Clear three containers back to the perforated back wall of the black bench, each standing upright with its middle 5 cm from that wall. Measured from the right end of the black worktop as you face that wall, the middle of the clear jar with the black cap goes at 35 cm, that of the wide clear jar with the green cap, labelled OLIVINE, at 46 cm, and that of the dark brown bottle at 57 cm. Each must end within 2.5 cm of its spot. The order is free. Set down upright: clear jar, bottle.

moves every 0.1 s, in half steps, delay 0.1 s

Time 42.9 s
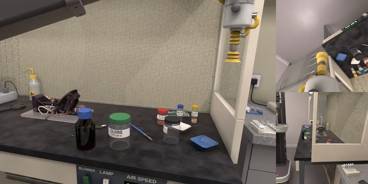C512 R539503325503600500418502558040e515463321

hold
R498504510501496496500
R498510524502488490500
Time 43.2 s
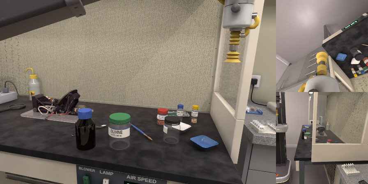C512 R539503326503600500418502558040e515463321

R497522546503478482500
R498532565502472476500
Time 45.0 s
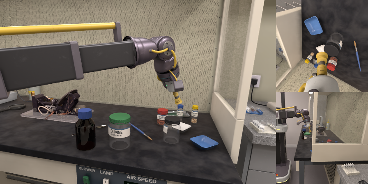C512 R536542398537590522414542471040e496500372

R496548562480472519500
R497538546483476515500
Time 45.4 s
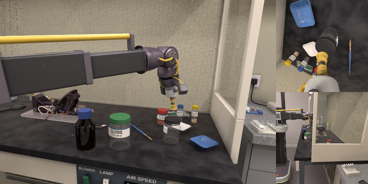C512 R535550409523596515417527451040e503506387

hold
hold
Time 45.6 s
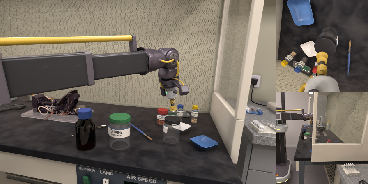C512 R535552410521597514418526449040e504507389

hold
R500502500500500502500
R501512504492500511500
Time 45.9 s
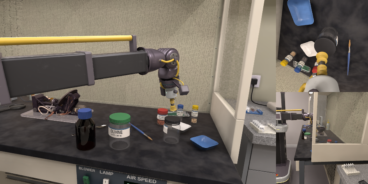C512 R535551410521597514418526449040e504507389

R502526509483500523460
R502536509480500531500
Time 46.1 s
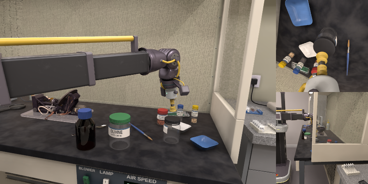C512 R535553410517598511417520448040e505507390

R501536506480500531500
R500530502486500520500
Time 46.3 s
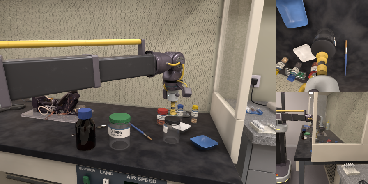C512 R535557411506600505415508447040e510509394

R500524502
R500516500
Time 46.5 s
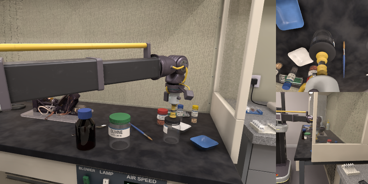C512 R535559412500600500415500447000e514512397

R500510500
R500506500
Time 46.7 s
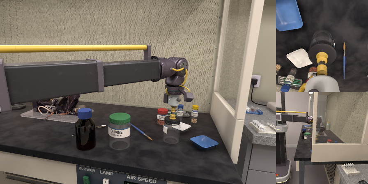C512 R535561412500600500415500447000e515513397

hold
R500500500
R498492502
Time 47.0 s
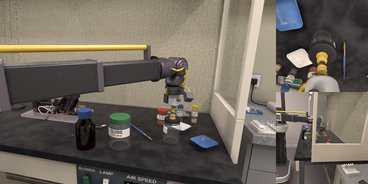C512 R535561412500600500415500447000e515513398

R495480505
R490468510
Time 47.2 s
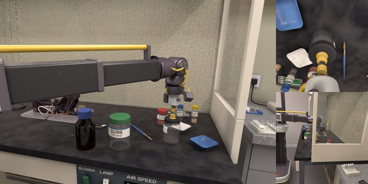C512 R535560412500600500415500447000e515513398

R484466519
R479470525
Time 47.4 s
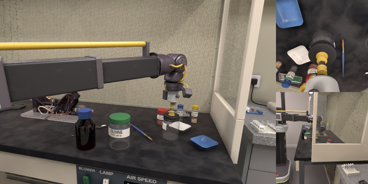C512 R534557413500600500415500447000e514511398

R485482517
hold
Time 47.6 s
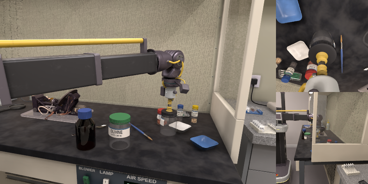C512 R532554416500600500415500447000e512508400

hold
R500500500
hold
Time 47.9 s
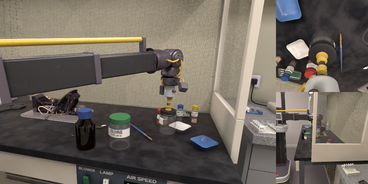C512 R531554416500600500415500447000e511507401

R492496509500496500500
R479490523500486500500
R461484546500474500500
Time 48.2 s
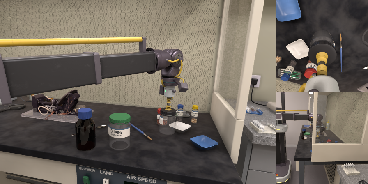C512 R531553416500600500415500447000e511507402

R445482565500464500500
R432486581500460500500
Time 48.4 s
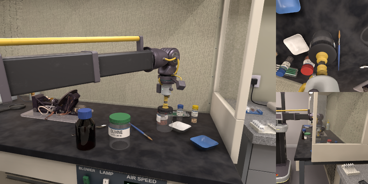C512 R528552420500600500420500440000e508506405

R426490590500458500500
R429496597500458502500
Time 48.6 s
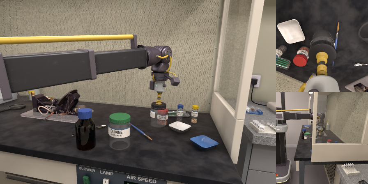C512 R521550428501600500429500430000e502504412

R440498603500458502500
R453498609500458500500
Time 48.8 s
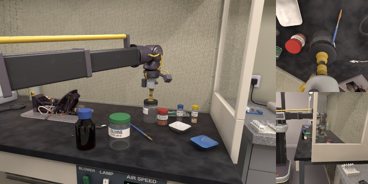C512 R514550437500600500439500420000e496504420

R468498616502456500500
R484500617502458500500
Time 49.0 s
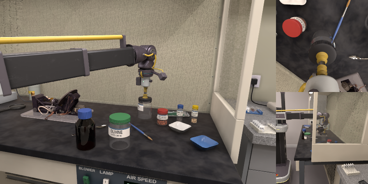C512 R509550448500600500451500413000e492504430

R500502620500458500500
R514502621500458500500
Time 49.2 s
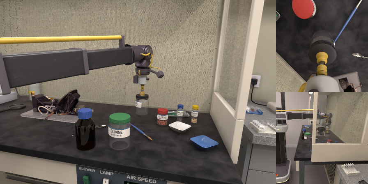C512 R507550459500600500465500406000e491504440

R527502617500458500500
R534508614502458500500
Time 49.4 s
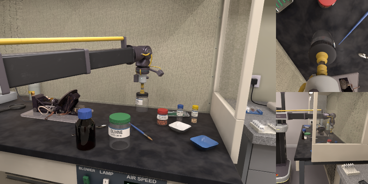C512 R508550471500600500478500402000e492504452

R534516610500458500500
R530526599500460500500
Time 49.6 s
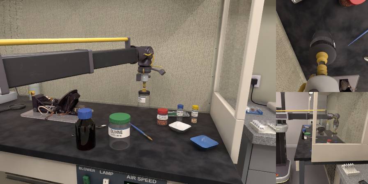C512 R511551482500600500493500400000e496504463

R524534578500466500500
R517536550502478500500
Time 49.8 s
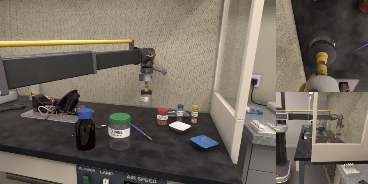C512 R514553493500600500507500400000e499506473

R509532526
R504526511500498500500
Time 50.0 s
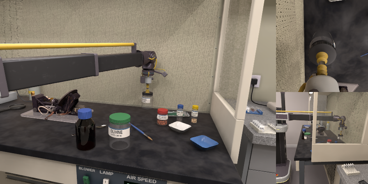C512 R516557498500600500516500401000e501510478

R501520504
R502512502500500500530
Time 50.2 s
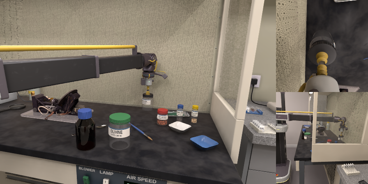C512 R517559500500600500517500401000e502512480

hold
hold
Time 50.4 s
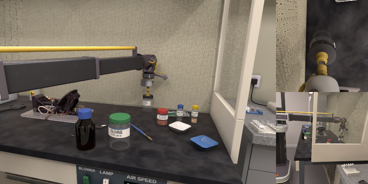C512 R517561500500600500517500401000e502513480

hold
hold
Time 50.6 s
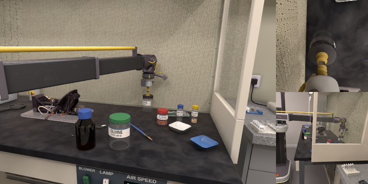C512 R517561500500600500517500401040e502513480

hold
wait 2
R500492498505500497500
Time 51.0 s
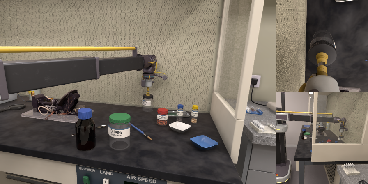C512 R517561500500600500517500401040e502513480

R499484496510500492500
R496470489519500483500
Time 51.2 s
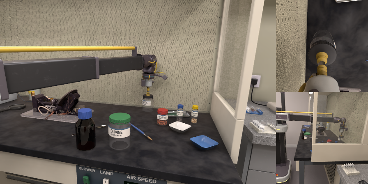C512 R517560500501600502517502401040e502513479

R492460478529500477500
R485450452533500474500
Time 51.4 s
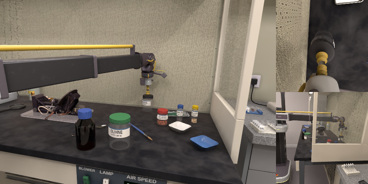C512 R516557499507599509517508402040e499511476

R479446427535500474500
R471452403533500474500
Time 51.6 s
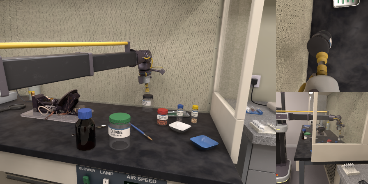C512 R515552494516597520518517403040e494508467

R466462390534500472500
R462472385532500471500
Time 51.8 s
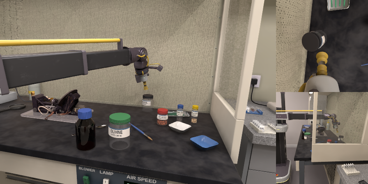C512 R512548484524592531520527406040e487505453

R463478381528500473500
R464482379522502478500
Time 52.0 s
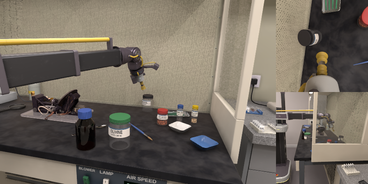C512 R508545473533585541523535409040e479506437

R463484381515502483500
R463488381508502489500
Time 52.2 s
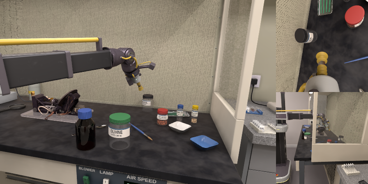C512 R505544461539579546525539412040e472507423

R465490382499502494500
R464492379492502500500
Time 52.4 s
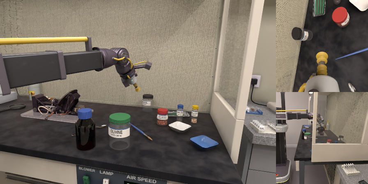C512 R501542449542577548526540412040e466507410

R463494381485502505500
R464498379479500514500
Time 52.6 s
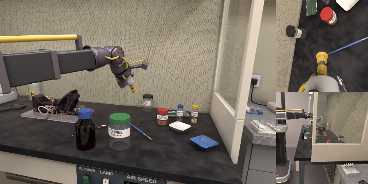C512 R498541438542579545525538411040e461506400

R463502381474500520500
R465510384471502525500
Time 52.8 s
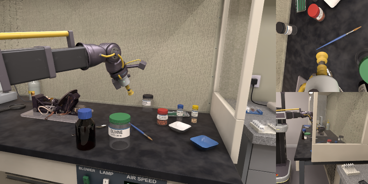C512 R494541426538584539524532408040e459505391

R465516392469502527500
R474518412471502525500
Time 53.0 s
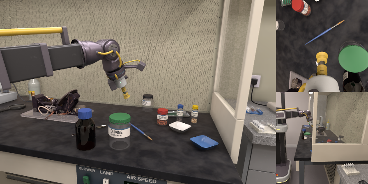C512 R491543414531590530521525405040e458503384

R481518437476500520500
R490512466485500514500
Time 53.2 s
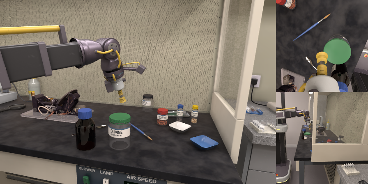C512 R488544406523595522519517403040e458502380

hold
R498500498
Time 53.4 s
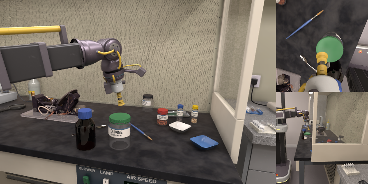C512 R487545403519597517518514403040e459502378

hold
hold
R499514496490500510500
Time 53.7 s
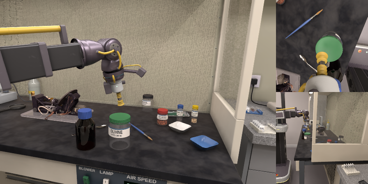C512 R487545403519597517518514403040e460502378

R498530489480500521460
R498542489474500528500
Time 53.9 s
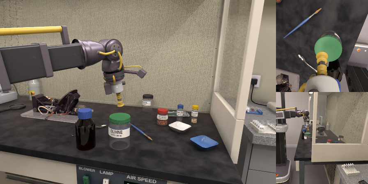C512 R487547403515598514518511402040e460503379

R498542491476500528500
R497534493484500519500
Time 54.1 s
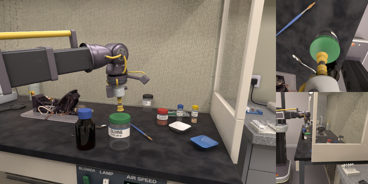C512 R487551402506600505517504402000e464505382

R498526498
R498518498
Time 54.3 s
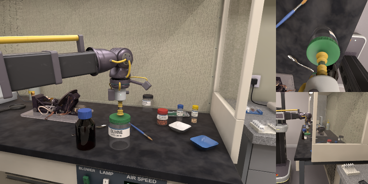C512 R487554401500600500517500401000e468508384

R500512500
hold
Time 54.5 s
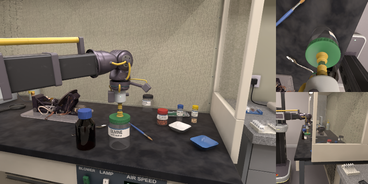C512 R486556401500600500517500401000e468509385

hold
R500500500
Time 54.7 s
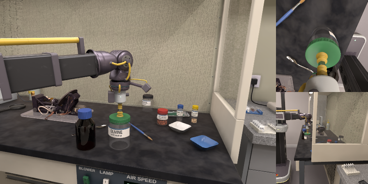C512 R487556401500600500517500401000e468509385

R500492502
R500480508
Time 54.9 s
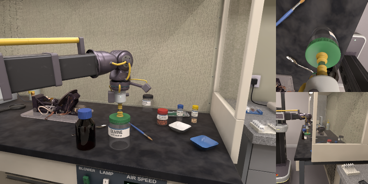C512 R487556401500600500517500401000e468509385

R501470516
R501468527
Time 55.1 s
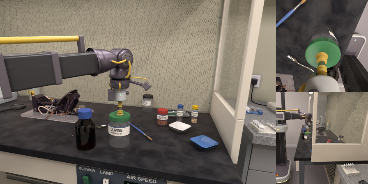C512 R487553402500600500517500401000e468508385

R502472533
R501482525
